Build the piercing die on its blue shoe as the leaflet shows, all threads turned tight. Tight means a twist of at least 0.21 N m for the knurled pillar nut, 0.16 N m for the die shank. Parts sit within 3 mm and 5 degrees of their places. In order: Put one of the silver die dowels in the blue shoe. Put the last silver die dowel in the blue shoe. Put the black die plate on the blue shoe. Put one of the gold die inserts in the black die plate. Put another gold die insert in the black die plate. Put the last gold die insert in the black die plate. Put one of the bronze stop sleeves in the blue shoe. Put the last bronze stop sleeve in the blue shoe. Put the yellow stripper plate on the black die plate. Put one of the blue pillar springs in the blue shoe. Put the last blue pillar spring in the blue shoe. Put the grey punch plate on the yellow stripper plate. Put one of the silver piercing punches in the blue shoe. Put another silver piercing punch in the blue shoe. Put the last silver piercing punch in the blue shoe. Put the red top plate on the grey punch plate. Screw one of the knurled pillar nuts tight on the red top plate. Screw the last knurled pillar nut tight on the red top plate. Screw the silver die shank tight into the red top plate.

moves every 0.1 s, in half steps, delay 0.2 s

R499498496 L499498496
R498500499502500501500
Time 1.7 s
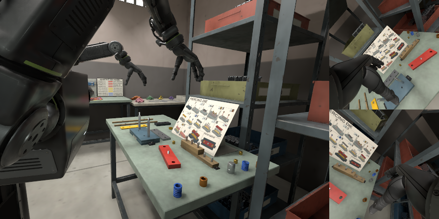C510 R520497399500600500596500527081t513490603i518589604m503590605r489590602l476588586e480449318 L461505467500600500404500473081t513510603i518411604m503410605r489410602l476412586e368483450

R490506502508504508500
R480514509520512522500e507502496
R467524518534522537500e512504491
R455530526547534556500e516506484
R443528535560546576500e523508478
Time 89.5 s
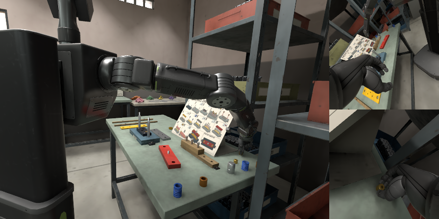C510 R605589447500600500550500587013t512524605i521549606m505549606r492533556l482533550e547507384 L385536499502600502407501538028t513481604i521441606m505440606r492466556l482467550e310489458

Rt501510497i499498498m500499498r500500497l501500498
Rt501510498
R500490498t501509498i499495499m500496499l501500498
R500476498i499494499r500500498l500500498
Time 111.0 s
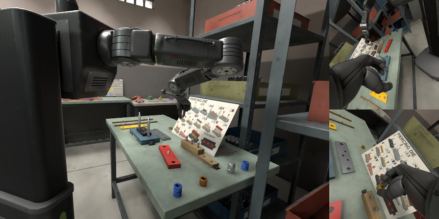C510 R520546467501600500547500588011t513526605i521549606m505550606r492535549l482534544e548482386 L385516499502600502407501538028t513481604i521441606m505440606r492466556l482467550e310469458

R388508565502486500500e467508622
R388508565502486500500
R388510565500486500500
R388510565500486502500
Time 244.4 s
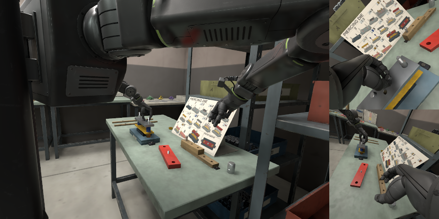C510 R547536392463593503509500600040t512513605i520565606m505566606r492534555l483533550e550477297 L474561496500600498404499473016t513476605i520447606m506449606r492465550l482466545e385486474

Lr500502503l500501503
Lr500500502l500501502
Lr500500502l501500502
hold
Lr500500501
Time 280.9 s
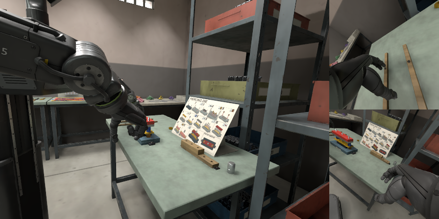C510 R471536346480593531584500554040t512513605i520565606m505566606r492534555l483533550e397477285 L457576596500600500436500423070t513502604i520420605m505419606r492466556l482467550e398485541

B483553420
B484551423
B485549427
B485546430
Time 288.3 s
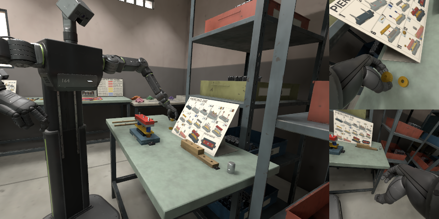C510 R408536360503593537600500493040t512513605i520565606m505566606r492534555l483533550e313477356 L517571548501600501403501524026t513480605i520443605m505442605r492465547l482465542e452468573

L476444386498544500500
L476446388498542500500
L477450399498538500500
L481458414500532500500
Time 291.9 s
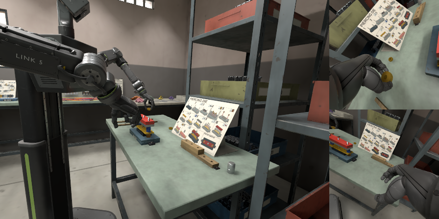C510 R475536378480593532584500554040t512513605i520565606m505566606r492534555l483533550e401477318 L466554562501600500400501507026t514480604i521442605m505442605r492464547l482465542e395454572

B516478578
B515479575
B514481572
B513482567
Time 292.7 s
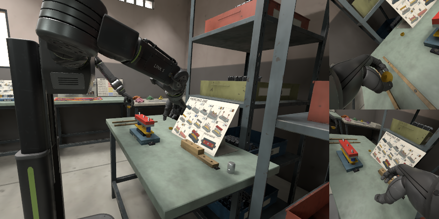C510 R508536412469593520554500584040t512513605i520565606m505566606r492534555l483533550e466477327 L424554575501600500406501465026t514480604i521442605m505442605r492464547l482465542e354454555

B506491533
B505493525
Lt500490498m500506497 B503495516
B501498507
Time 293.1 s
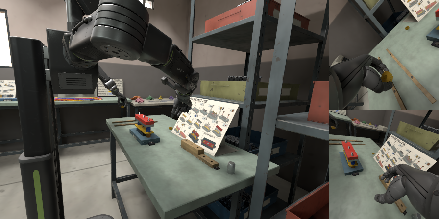C510 R514536422467593517545500589040t512513605i520565606m505566606r492534555l483533550e480477333 L413554576500600500410501456026t514480604i521442605m505442605r492464547l482465542e346454548

hold
hold
hold
hold
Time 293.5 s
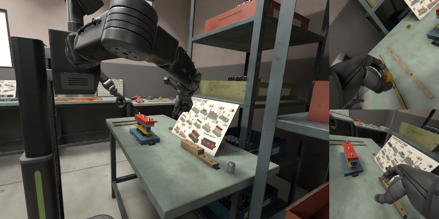C510 R514536423467593517544500590040t512513605i520565606m505566606r492534555l483533550e482477333 L411554576501600500411501455026t513480604i521443605m505442604r492464547l482465542e345454548

hold
L512496483500508500500
L525492467500516500500
L544488444500528500500
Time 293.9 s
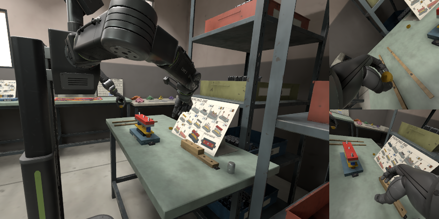C510 R514536423467593517544500590040t512513605i520565606m505566606r492534555l483533550e482477334 L412554575500600500411500455026t513480604i521443605m505442604r492464547l482465542e345454548

L558486428500536500500m500505499
L570486417500542500500
L575484411500546500500
L576484409500546500500
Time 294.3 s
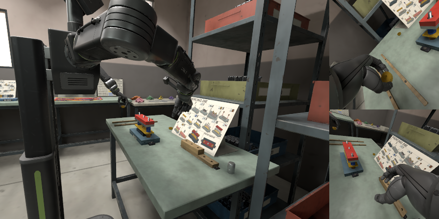C510 R514536423467593517544500590040t512513605i520565606m505566606r492534555l483533550e482477334 L421552565500600500404500473026t513480604i521443605m505442605r492464547l482465542e351452550

L576484409500546498500
L574484409498546499500
L574484407498548499500
L574482409498548500500
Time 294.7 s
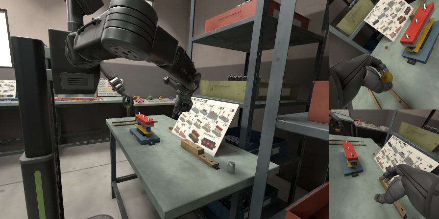C510 R514536423467593517544500590040t512513605i520565606m505566606r492534555l483533550e482477333 L434550549500600501400500500026t513480604i521443605m506442605r492464547l482465542e362450553

L576482407500548498500
L576484407500546498500
L574484409498546499500
L568486417498542499500
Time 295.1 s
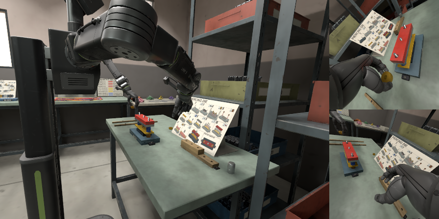C510 R515536423467593517544500590040t512513605i520565606m505566606r492534555l483533550e482477333 L447547534500600501404500527026t513480604i521443605m506442605r492464547l482465542e379446554

L558492428498536499500
L541506449500526498500
L524520471
L508520490500506498500
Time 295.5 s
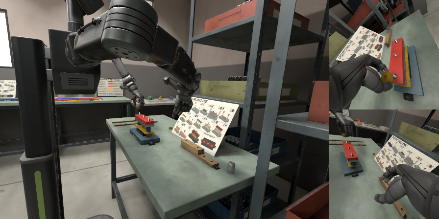C510 R515536423467593517544500590040t512513605i520565606m505566606r492534555l483533550e482477333 L458546521500600500412500548026t513480604i521443605m506442605r492464547l482465542e396444551

hold
L498502500
hold
hold
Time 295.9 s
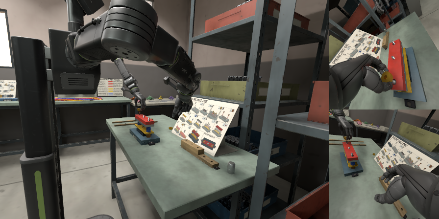C510 R514536423467593517544500590040t512513605i520565606m505566606r492534555l483533550e482477333 L459549520500600500414500550026t513480604i521443605m506442605r492464547l482465542e397447552

hold
L499504502500500502500t502489498m499505498
L497508505
L497508503
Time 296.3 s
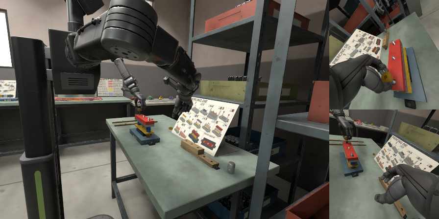C510 R515536423467593517544500590040t512513605i520565606m505566606r492534555l483533550e482477333 L459549520500600500413500550026t513480604i521443605m505442605r492464547l482465542e398447552

L498506500
L498504500
L498504500
L498504499
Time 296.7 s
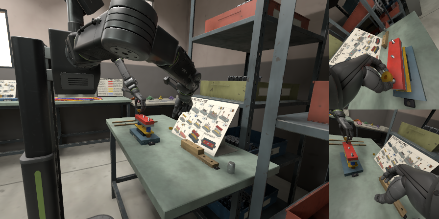C510 R515536423467593517544500590040t512513605i520565606m505566606r492534555l483533550e482477333 L459551520499600500414499550026t514480604i521443605m505442605r492464547l482465542e398448553

L498504499
L498504499
L498504500t500489497
L498504500
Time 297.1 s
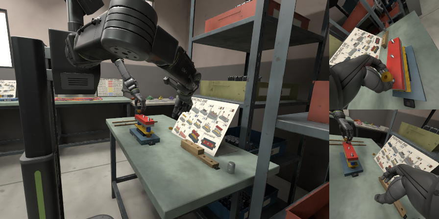C510 R515536423467593517544500590040t512513605i520565606m505566606r492534555l483533550e482477333 L459551520499600500414499550026t514480604i521443605m505442605r492464547l482465542e399449553

L498504500
L498506500
L498508499
L498510499
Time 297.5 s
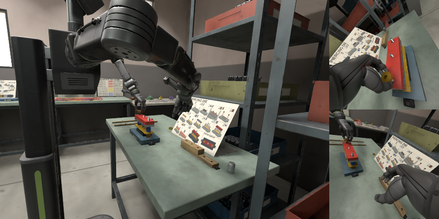C510 R515536423467593517544500590040t512513605i520565606m505566606r492534555l483533550e482477333 L459553520499600500414499550025t514480604i521443605m505442605r492464547l482465542e399450553

L498510499
L498512500
L498512500
hold
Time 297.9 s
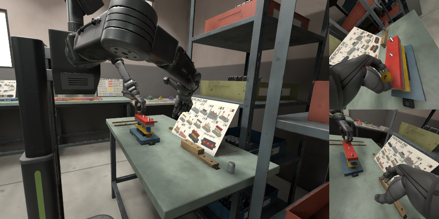C510 R514536423467593517544500590040t512513605i520565606m505566606r492534555l483533550e482477333 L459555520499600500413499550026t514481604i521443605m505442605r492464547l482465542e399453554

L498498499
hold
hold
Lt499489498
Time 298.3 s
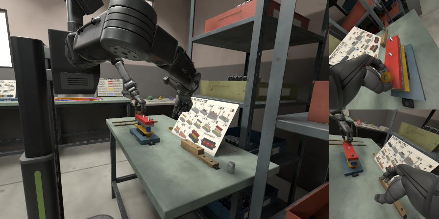C510 R514536423467593517544500590040t512513605i520565606m505566606r492534555l483533550e482477333 L459555520499600500413499550025t514481604i521443605m505442604r492464547l482465542e399453554

hold
hold
L498500500502542500500
L500500500500582500500m501503499
L500500500500612500500e587478460
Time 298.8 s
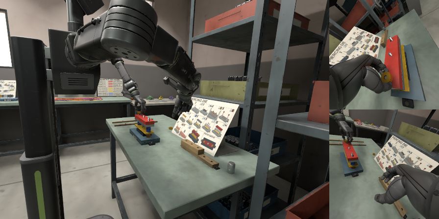C510 R514536423467593517544500590040t512513605i520565606m505566606r492534555l483533550e482477333 L459555520500600500416499555026t513481604i520443605m504442604r492464547l482465542e400452554

L500500498500622500500e566510477
L498500499500626502500e546536495
L496500501500618502500i499503500m500502500e534552504
L497500503502584501500
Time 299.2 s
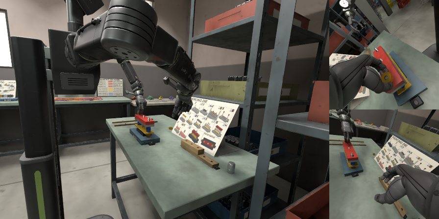C510 R514536423467593517544500590040t512513605i520565606m505566606r492534555l483533550e482477333 L459555520501600500470500595026t514482605i520444605m505443604r492464547l482465542e412451549

hold
Lt499488497i499505499
L498502499500504500500m500504499
hold
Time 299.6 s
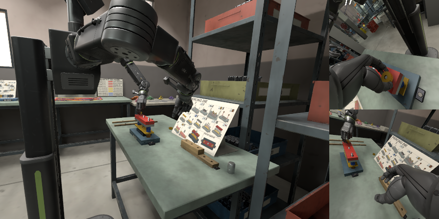C510 R515536423467593517544500590040t512513605i520565606m505566606r492534555l483533550e482477333 L459555520500600501506499600026t514481604i520443606m505442605r492464547l482465542e415455549

hold
L507504480498498500500t500494499i500503499m500502499e505516503
L513506462498494500500t501500500i500500501m500500501e514512497
L516506455498492500500t500499500i500498500m500498500e519510493
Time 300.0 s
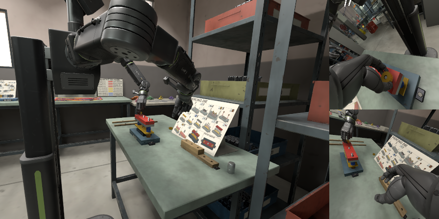C510 R514536423467593517544500590040t512513605i520565606m505566606r492534555l483533550e482477333 L459555520500600501506499600026t514482604i520444605m505443605r492464547l482465542e415456549

L514502457498490500500t499496499i500496500m500496500e518504491
L505502462498490500500t500491500i500496500m500496500e508506498
L495502464498490500500t502490500i500496500m500496500e500506502
L483502471500490500500t506494500i500490500m500492500r500502502l500502502e491504506
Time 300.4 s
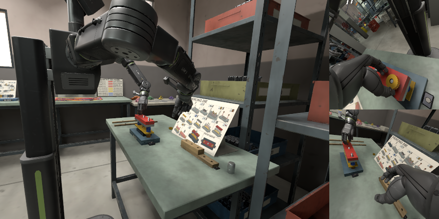C510 R515536424466593517544500590040t512513605i520565606m505566606r492534555l483533550e482477333 L462555514500600500501500600042t508495604i520441605m506440605r492464547l482465542e417457548

L474500480500488500500m500493500r500501503l500502504e485500508
L469500491498488500500t511497500m500494500r500502506l500501503e482498509
L467500502498488500500t514499501l501500505
L471502516498488500500t515504502r500500503l501500504
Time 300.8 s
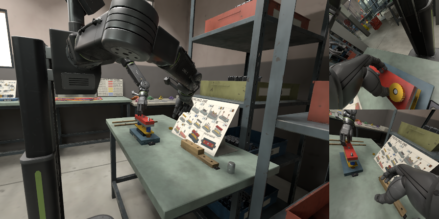C510 R515536423466593517545500590040t512513605i520565606m505566606r492534555l483533550e482477333 L461556510500600501496499600040t504485603i520432606m506432605r492465550l481467545e416456549

L478504526500488500500t514510502r500500502
L491504531500488498500t510514501r500500502
L502504533500488498500t504515501l500500501
L515502525498490500500t500513500
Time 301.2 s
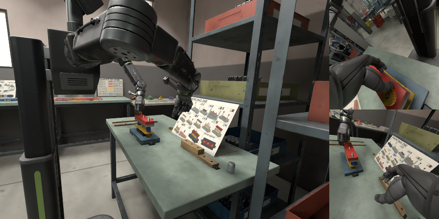C510 R514536423467593517544500590040t512513605i520565606m505566606r492534555l483533550e482477333 L456556512500600500490500599041t521485604i520431606m506431605r492466554l482467549e412456550

L518500516500490500500t496508500
L522498507500490500500t493499500
L522498499500490500500t494495500
L522498490500490500500t493492500
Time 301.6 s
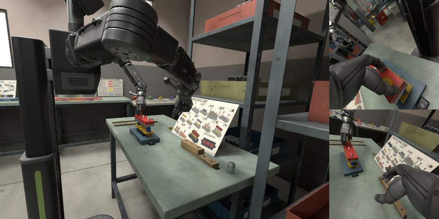C510 R515536423467593517544500590040t512513605i520565606m505566606r492534555l483533550e482477333 L460556516500600500484500599054t520497604i520431606m506431605r492466555l482467550e412457551

L521498484500492500500t492490500
L515498476500492500500t491487500
L507498469500490500500t492484500
L494498468500490498500t497482500
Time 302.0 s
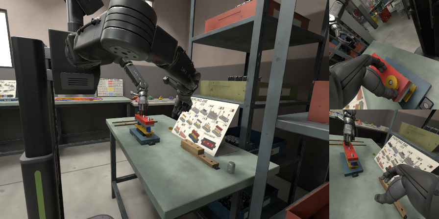C510 R514536424467593516544500590040t512513605i520565606m505566606r492534555l483533550e482477333 L463556515499600500478500598056t512500604i520431606m506431605r492466555l482467550e414457550

L483498473500490498500t503482500
L473498482500490500500t508486500
L470500495500490500500t509493500
L473500507500490500500t509499500
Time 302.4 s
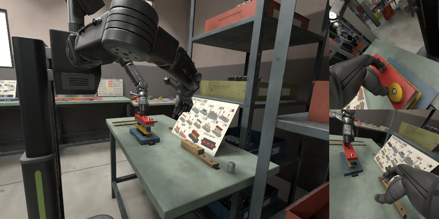C510 R515536423466593517545500590040t512513605i520565606m505566606r492534555l483533550e482477333 L463556511500600500473500596037t504481603i520431606m506431605r492466555l482467550e414456550

L478502518500490500500t509505501
L485502524500490500500t508510502
L493502529500490500500t506515502
L503502530500490500500t502519502
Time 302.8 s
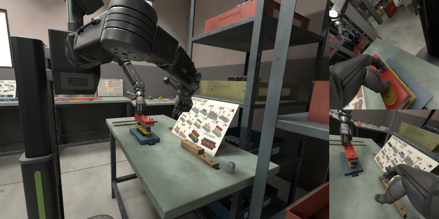C510 R515536423467593517544500590040t512513605i520565606m505566606r492534555l483533550e482477333 L459556512500600500468500595030t516473602i520431606m506431605r492466555l482467550e410455551

L514502530500490498500t497521502
L524502523500490498500t494520501
L528502512500490498500t490515500
L529500499500492500500t489507500
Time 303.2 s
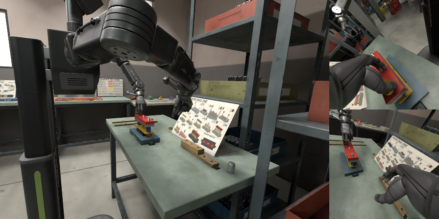C510 R514536423467593517544500590040t512513605i520565606m505566606r492534555l483533550e482477334 L460556516500600500462500592049t524493604i520431606m506431605r492466555l482467550e409456552

L524500488500492500500t491500500
L516498480500490500500t492496500
L506498474500490500500t494493500
L497498472500490500500t497490500
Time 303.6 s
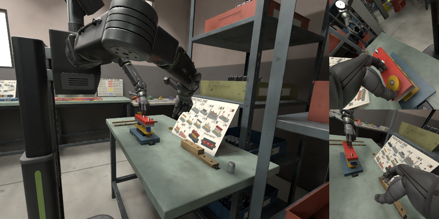C510 R515536423467593517544500590040t512513605i520565606m505566606r492534555l483533550e482477333 L465556516500600500457500590058t511502604i520431606m506431605r492466555l482467550e412456551

L489498474500490500500t502489501
L481498480500490500500t508488501
L472498486500490500500t512488502
L468498496500490500500t515490502
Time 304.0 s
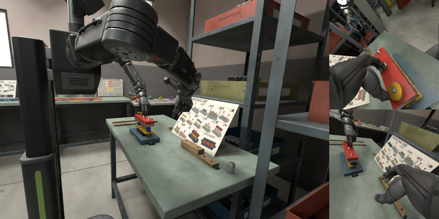C510 R515536423466593517544500590040t512513605i520565606m505566606r492534555l483533550e482477333 L465556512500600500452500588051t498494602i520431606m506431605r492466555l482467550e412455550

L466500504500490500500t519496502
L471502517500488500500t520504502
L481504530500488498500t516512502
L494506534498488500500t510517502
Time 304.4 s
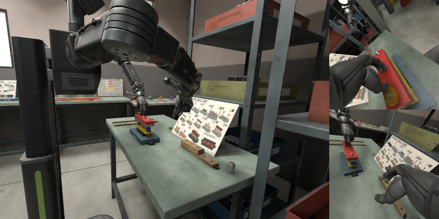C510 R515536422467593517545500590040t512513605i520565606m505566606r492534555l483533550e482477333 L461555512500600501448499585030t512474602i520431606m506431605r492466555l482467550e409454551

L506504532498490500500t503518502
L510504522t501517501
Lt498513500
Lt494508500
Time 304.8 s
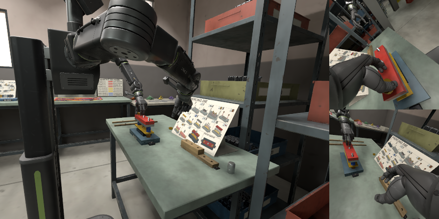C510 R514536423467593517544500590040t512513605i520565606m505566606r492534555l483533550e482477334 L461556517499600500443500582047t526491604i520431606m506431605r492466555l482467550e407455552

Lt490501500
L496498499t490495501
Lt491492500
Lt493491500
